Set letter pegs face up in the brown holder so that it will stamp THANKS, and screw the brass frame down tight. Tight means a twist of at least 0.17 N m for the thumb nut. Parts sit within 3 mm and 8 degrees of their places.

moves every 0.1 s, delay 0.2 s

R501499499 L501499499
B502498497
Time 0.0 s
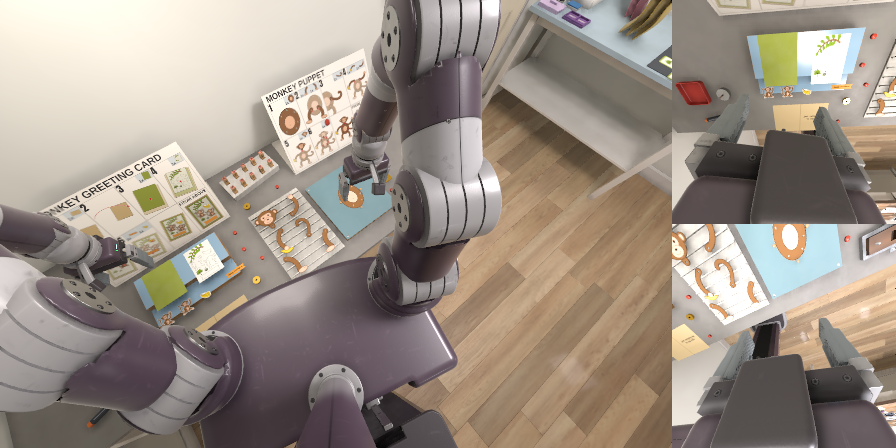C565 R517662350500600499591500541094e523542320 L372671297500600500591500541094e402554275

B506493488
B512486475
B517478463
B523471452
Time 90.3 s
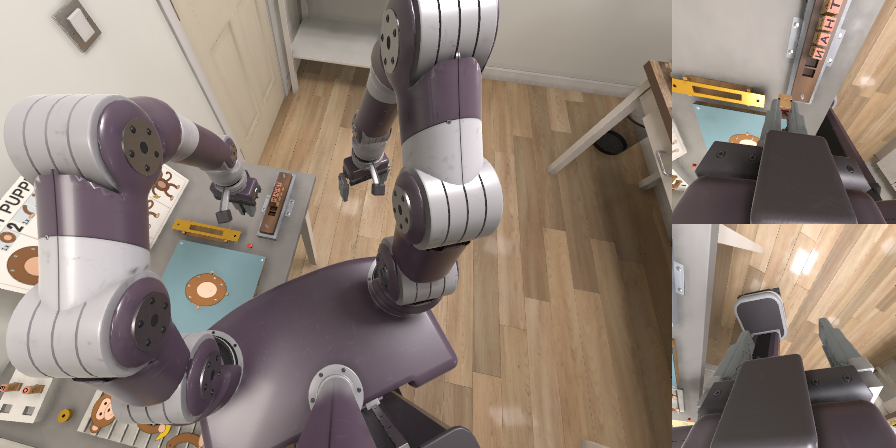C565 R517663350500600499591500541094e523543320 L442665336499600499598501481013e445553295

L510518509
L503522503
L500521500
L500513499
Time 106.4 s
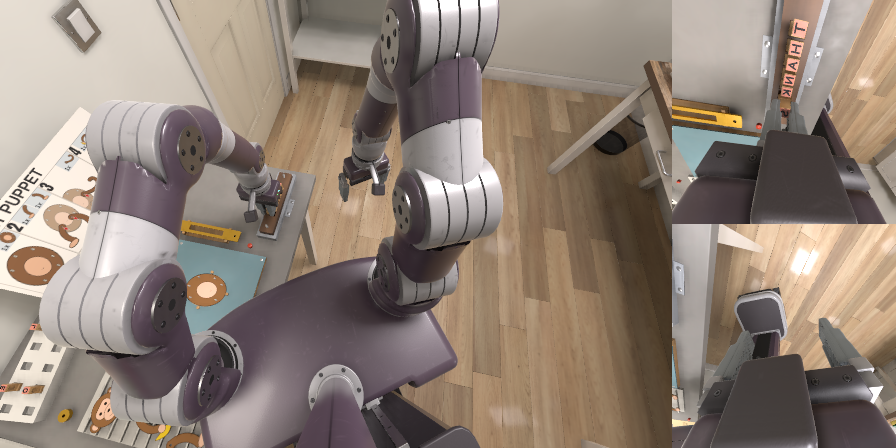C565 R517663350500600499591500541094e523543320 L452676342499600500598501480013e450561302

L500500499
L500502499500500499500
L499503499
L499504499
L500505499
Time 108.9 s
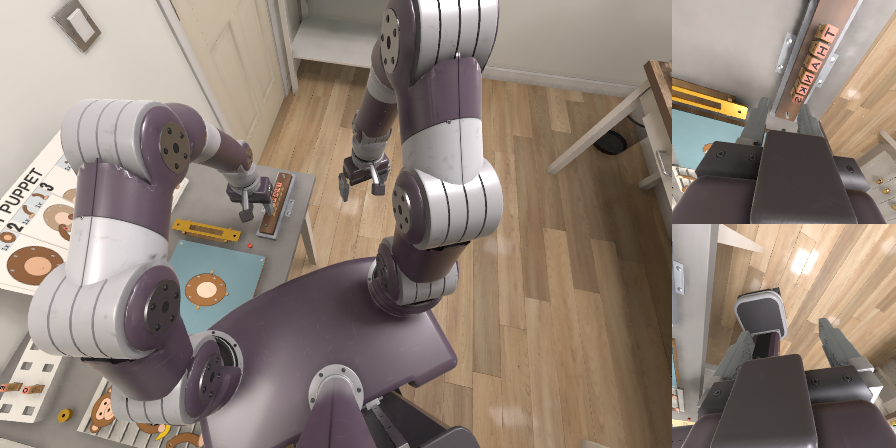C565 R516663350500600499591500541094e523543320 L445673341500600500600500503044e446559300

L455502489500456501500
L455502489500455501500
L455502489500455501500
L455502489500456501500
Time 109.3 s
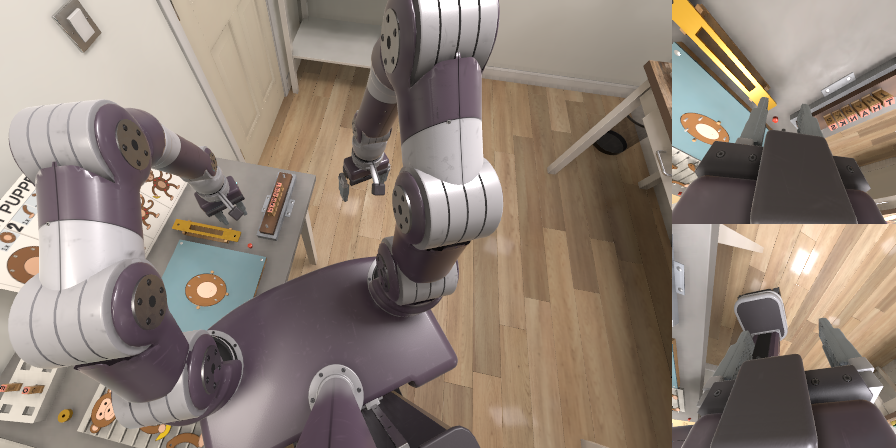C565 R517663350500600499591500541094e523543320 L430674337500600500584500554044e436558298

L460501490500461501500
L469500493500470501500
L481500495500482501500
L492500497500492501500
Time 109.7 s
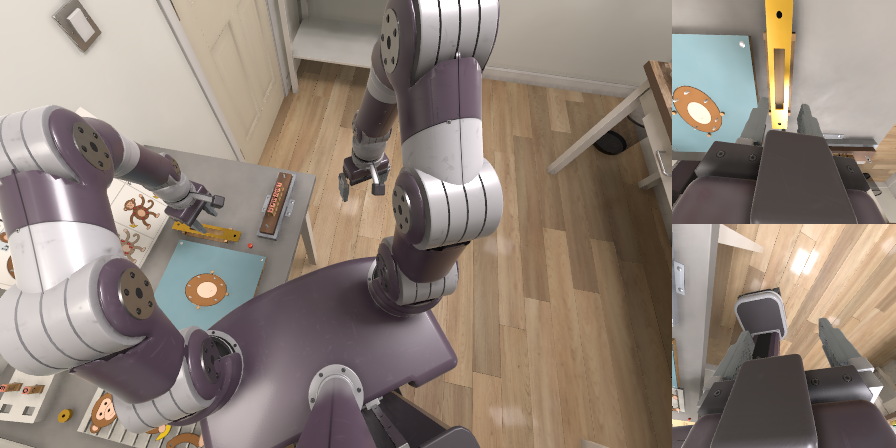C565 R517663350500600499591500541094e523543320 L411675332500600500535500594044e425559296

hold
hold
hold
hold
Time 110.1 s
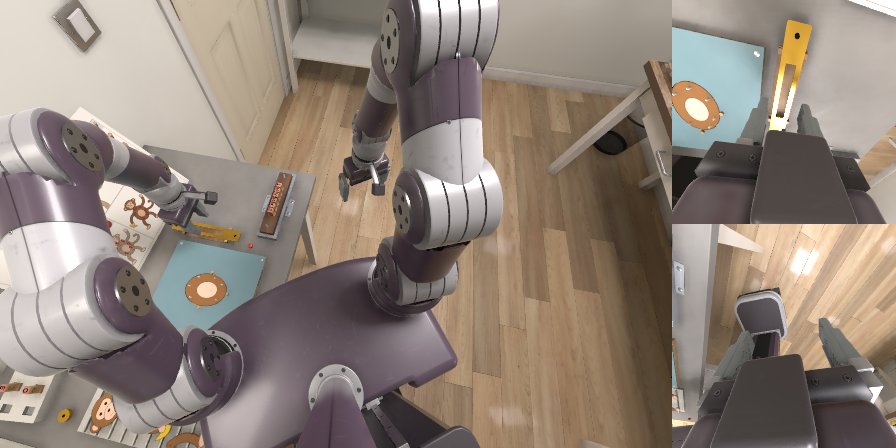C565 R517663350500600499591500541094e523542320 L406676331499600500519500598044e422560296

hold
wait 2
L500510500
L500521500500501499500
L500523500
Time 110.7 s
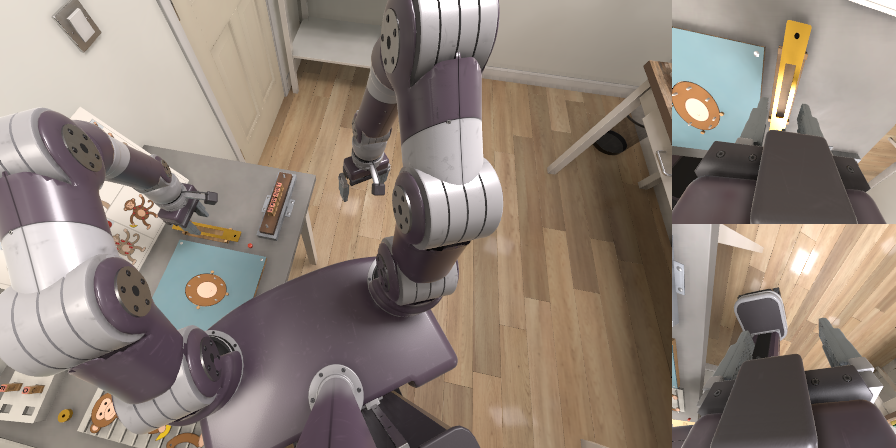C565 R517663350500600499591500541094e523543320 L406676332499600500519500598044e422560296

L500518500
L500514499
L500510498
L500505499
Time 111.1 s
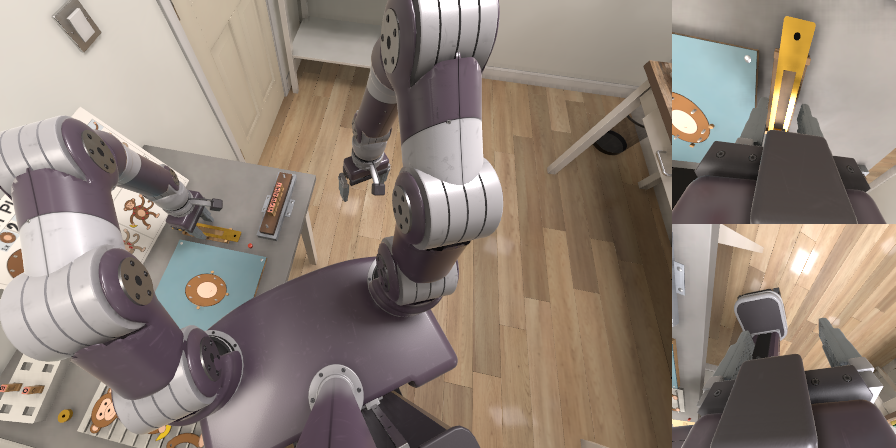C565 R517663350500600499591500541094e523542320 L406685332500600500520500598044e421566300

hold
hold
L500499499500500500460
L500499499500500500460
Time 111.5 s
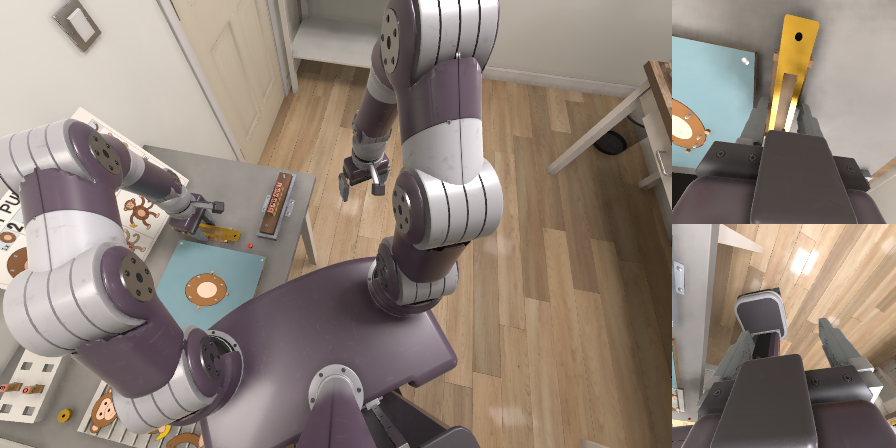C565 R517663350500600499591500541094e523542320 L406688332500600500520500598044e420569301

L500499499500500500469
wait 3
L501481499
L501465499
L503462500500502500500
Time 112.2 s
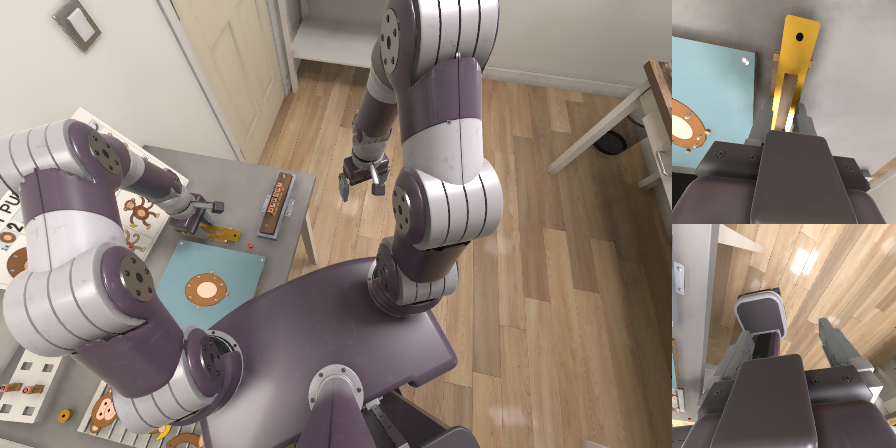C565 R517663350500600499591500541094e523542320 L406688332500600500520500598031e420569301

L507469502500505500500
L516480507500514500500
L527490512500525500500
L538496517500536500500
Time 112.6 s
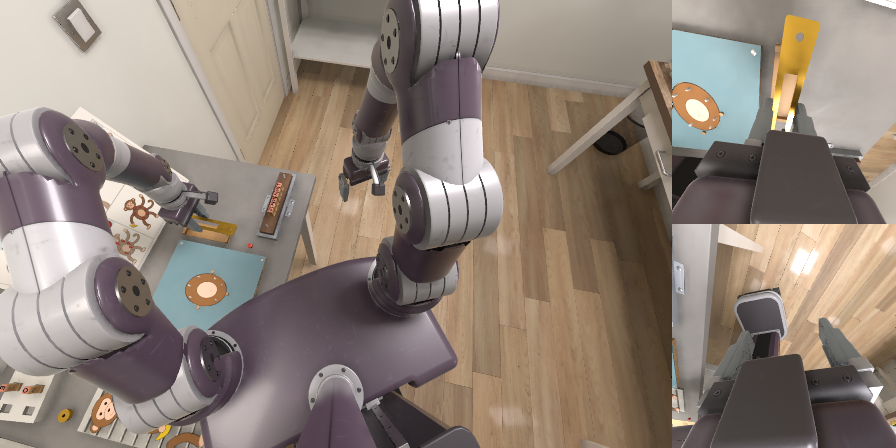C565 R517663350500600499591500541094e523542320 L407674332500600500523500597031e423559296

L546498520500543499500
L550499521500546499500
L551499521501546499500
L551499521501546499500
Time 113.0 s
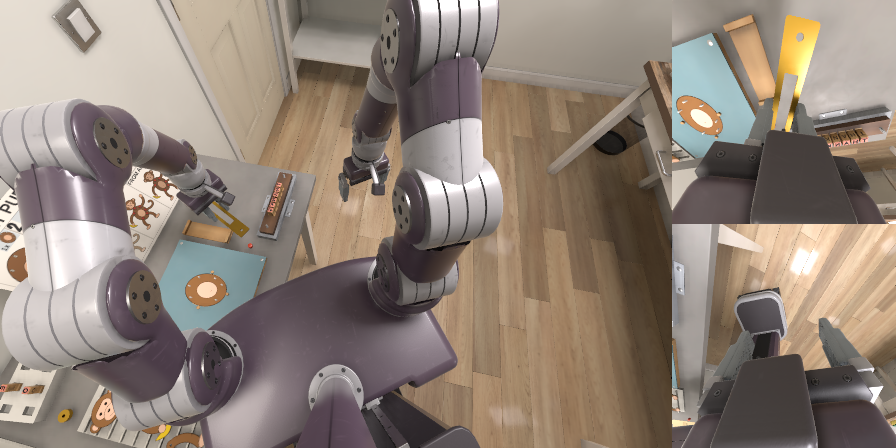C565 R517663350500600499591500541094e523543320 L422672339499600500567501575031e432558298

L549498521500545499500
L544500519500542499500
L536503515501535499500
L523508509501522499500
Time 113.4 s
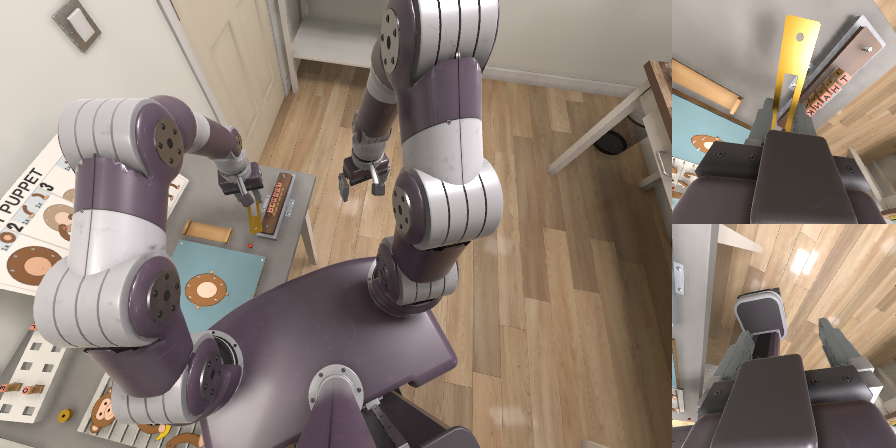C565 R517663350500600499591500541094e523542320 L444672349499600500599501516031e444561303

L511511504501509499500
L504508501
hold
L499499499500500500500
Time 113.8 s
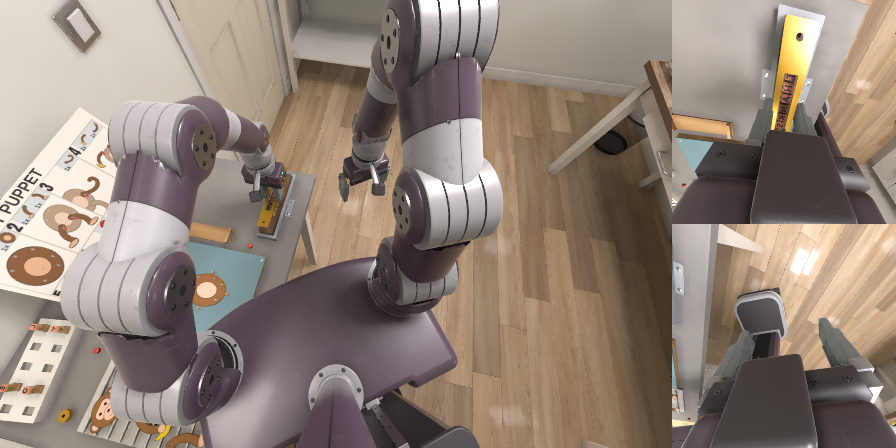C565 R517663350500600499591500541094e522542320 L454675354500600500598500481031e450566307

hold
hold
L500499498
hold
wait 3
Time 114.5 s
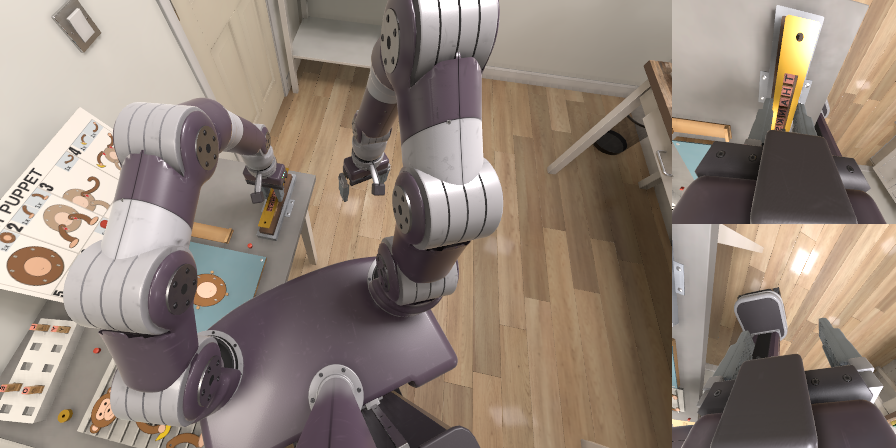C565 R517663350500600499591500541094e523542320 L455676354500600500598500481031e450566307

hold
L499500499
L499501499
L499502499
L500503499
L500503499
L500503499
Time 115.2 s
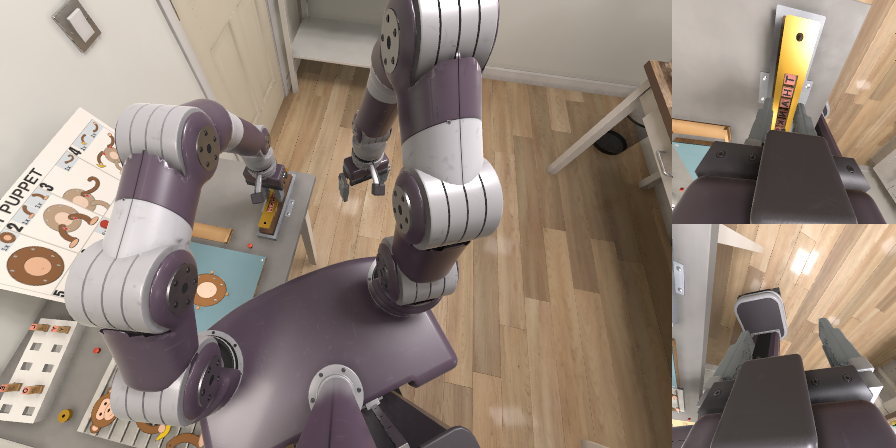C565 R517663350500600499591500541094e523542320 L454677354500600500598500481031e450567307

L500503499
L500504499
L499504499
L499503499
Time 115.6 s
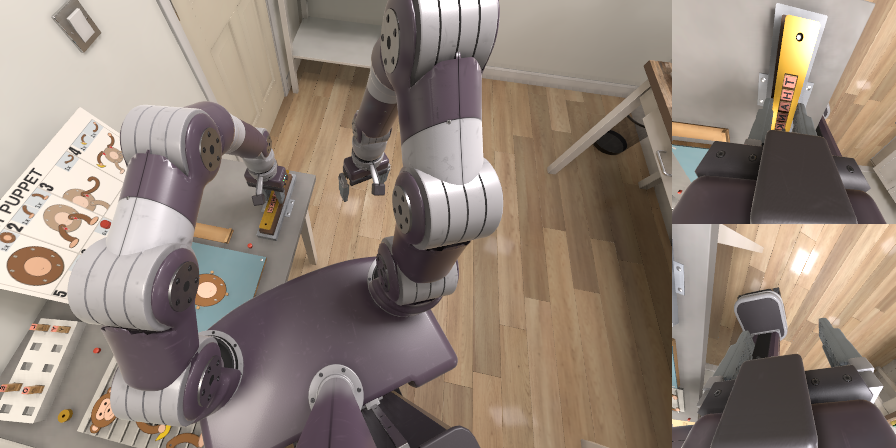C565 R517663350500600499591500541094e523542320 L455679354500600500598500481031e451568308

L500503499
L500503499
L500503499
L499503499
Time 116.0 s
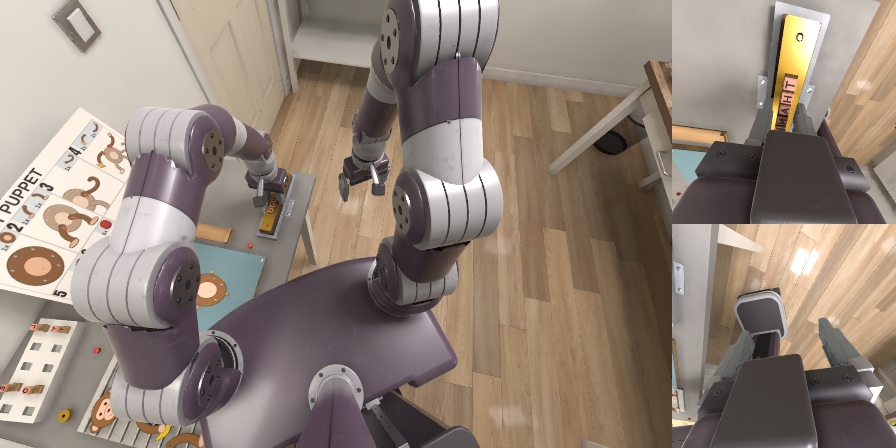C565 R517663350500600499591500541094e523542320 L455681354500600500598500481031e451570309

L499503499
hold
hold
hold
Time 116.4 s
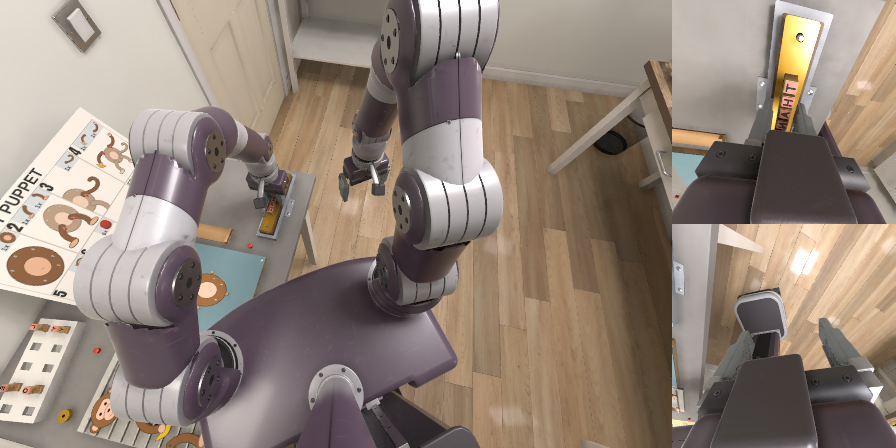C565 R517663350500600499591500541094e523542320 L454683354500600500598500481031e451571310

L500499499500500500512
hold
hold
hold
L500491498
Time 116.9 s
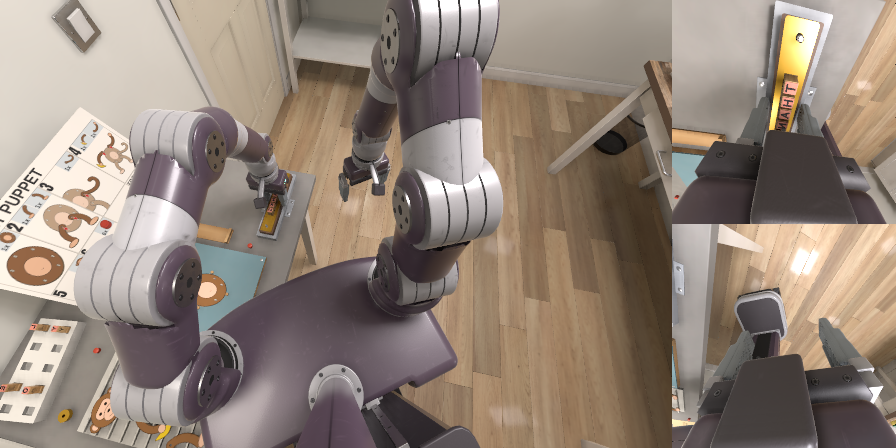C565 R517663350500600499591500541094e523543320 L454683354500600500598500481043e451571310

L499477498
L496473494501497500495
L491480487500490500500
L484489478500480500500
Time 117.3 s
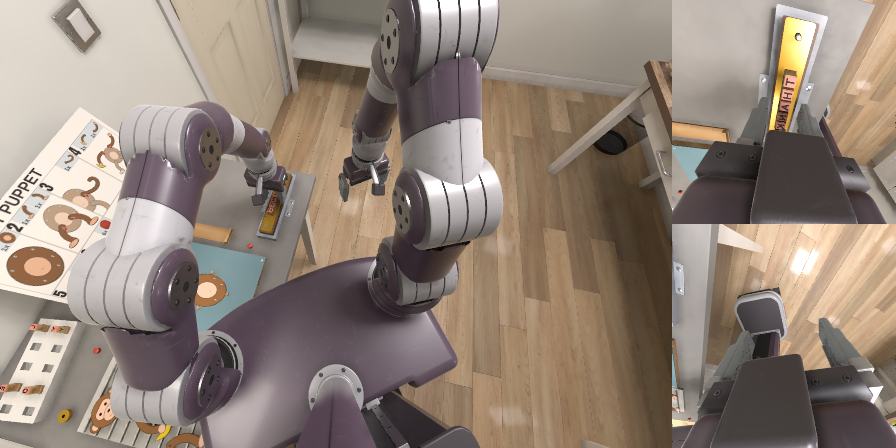C565 R517663350500600499591500541094e523543320 L454677354500600501598500481041e450568308

L476496468500470500500
L470500460499462500500
L467500456499459500500
L466500455499458501500
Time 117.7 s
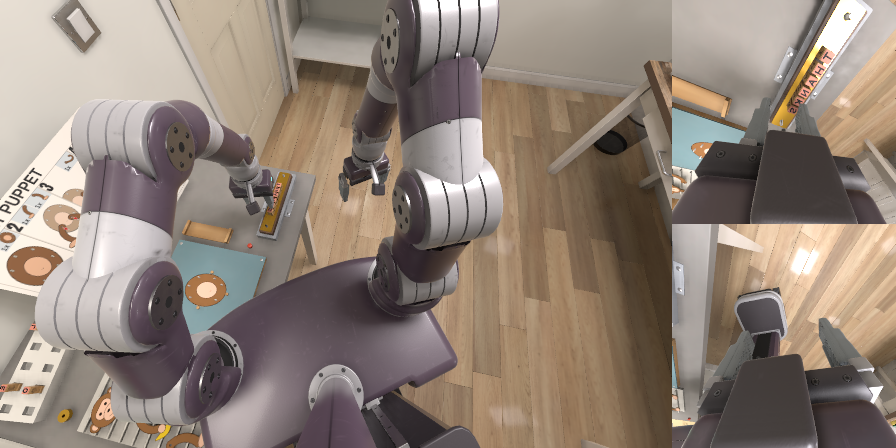C565 R517663350500600499591500541094e523543320 L446674343500600501599500516038e447560302

L466500455499458501500
L466501455499459501500
L466501455500460501500
L466501455500470500500
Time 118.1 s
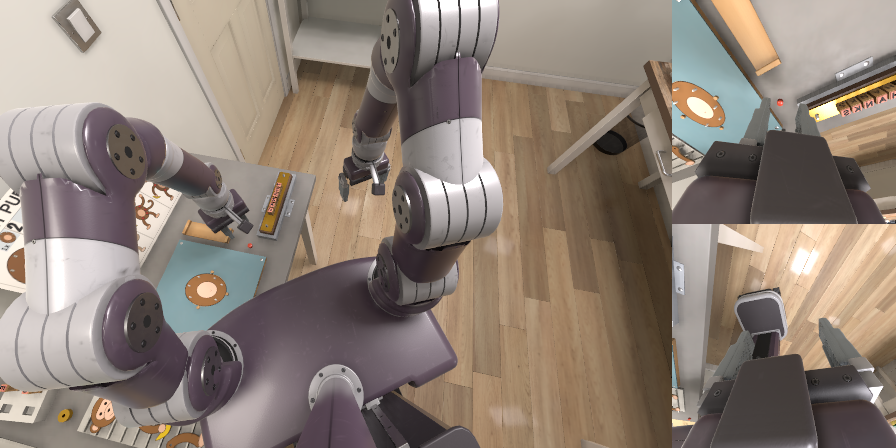C565 R517663350500600499591500541094e523543320 L432674325500600500571500570038e438555294

L466500455499486500500
L465500455499496501500
L465500456
L465500456
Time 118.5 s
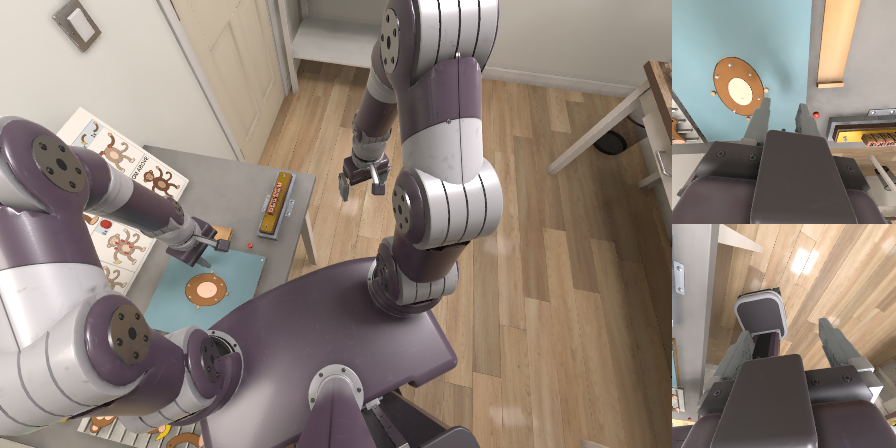C565 R517663350500600499591500541094e523543321 L418674306500600501543499590038e429551285

L465500456
L465500456
L464500456
L464500455
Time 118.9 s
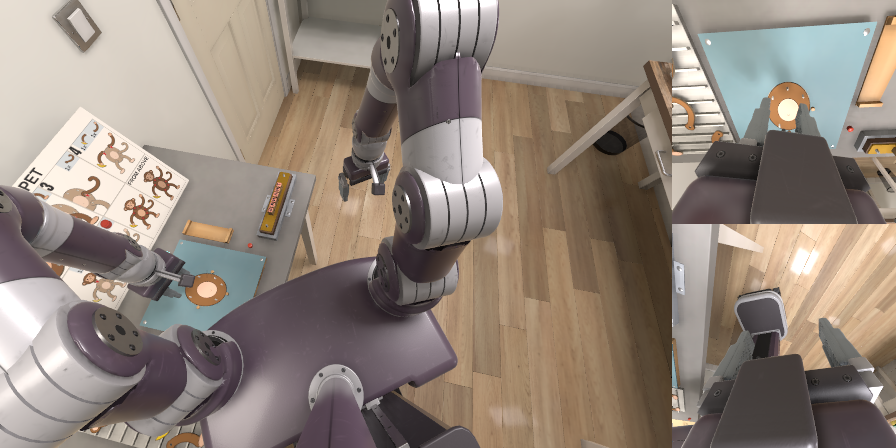C565 R517663350500600499591500541094e523543321 L405674289500600501542499591038e418550275

L464499455
L465499456
L464499456
L464500456
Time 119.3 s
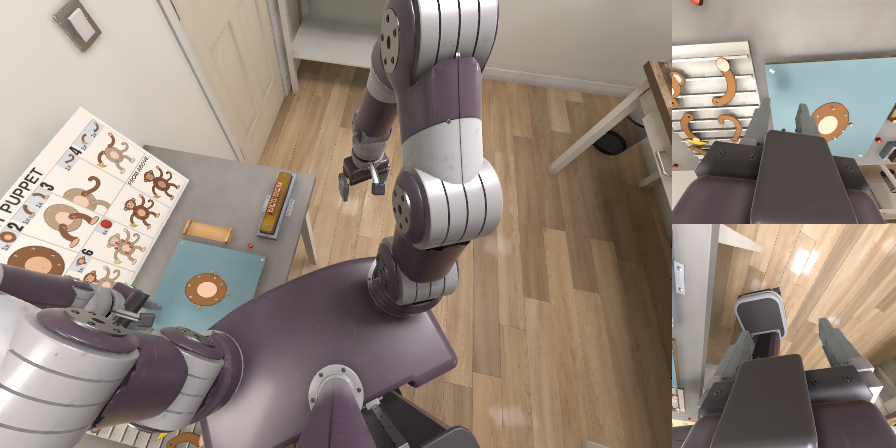C565 R517663350500600499591500541094e523543321 L388674269500600501542499591038e408550262

L464500455
L464500455
L465500455
L464499456
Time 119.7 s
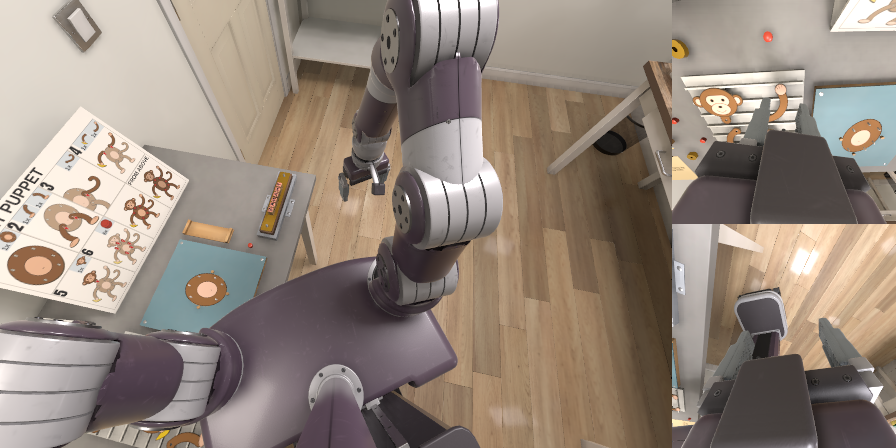C565 R517663350500600499591500541094e523543321 L373675250500600501542499591038e400552249

L464499456
L465499457
L468500459
L474500467
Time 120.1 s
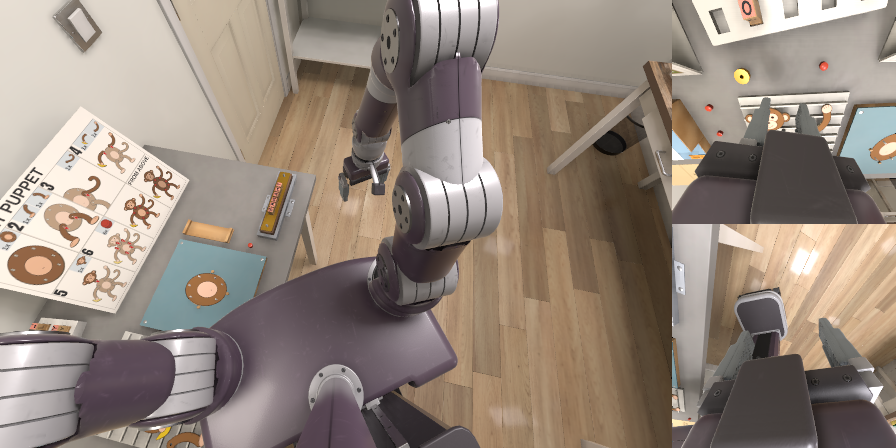C565 R517663350500600499591500541094e523543321 L359675232500600501542499591038e394556238

L482499478
L490499488
hold
hold
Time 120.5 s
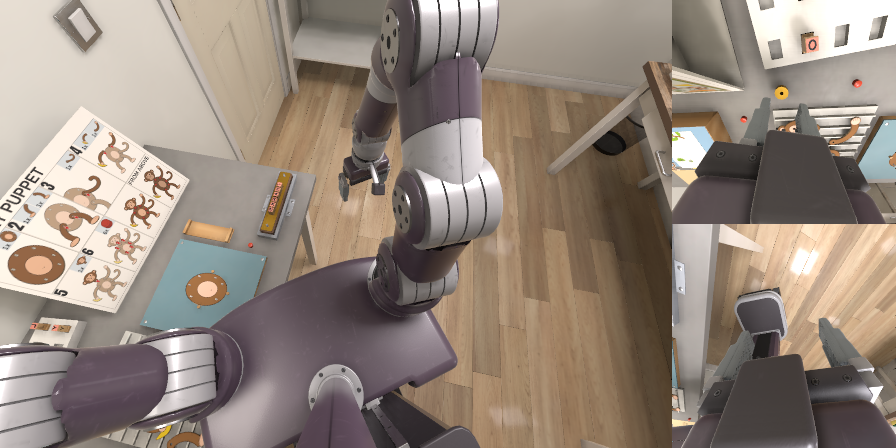C565 R517663350500600499591500541094e523543321 L349675220500600500542500591038e389560230

hold
hold
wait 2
L502499500
hold
